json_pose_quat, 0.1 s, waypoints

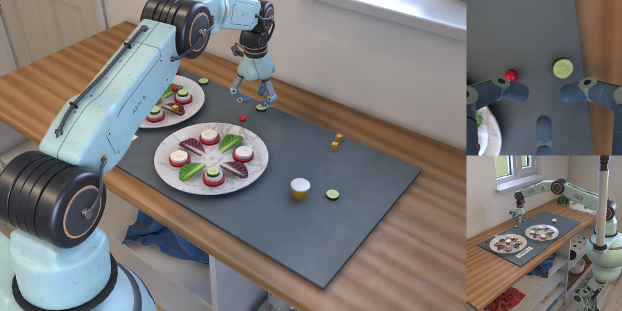R 675 156 63, 9 2 -100, 72 -69 5, 38, tips 0 -27 133, 24 13 132, -23 13 132. Base. Camera -267 -574 829, 59 51 -63, 65 -76 -2
{"arm": {"position": [0.675, 0.156, 0.063], "rotation": [0.010, 0.919, 0.392, 0.042], "gripper": 0.038, "thumb": [0.000, -0.027, 0.133], "index": [0.024, 0.013, 0.132], "middle": [-0.023, 0.013, 0.132]}, "base": [0.000, 0.000, 0.000]}

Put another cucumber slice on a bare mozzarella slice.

{"arm": {"position": [0.704, 0.168, 0.053], "rotation": [0.009, 0.922, 0.382, 0.053], "index": [0.023, 0.013, 0.132]}}
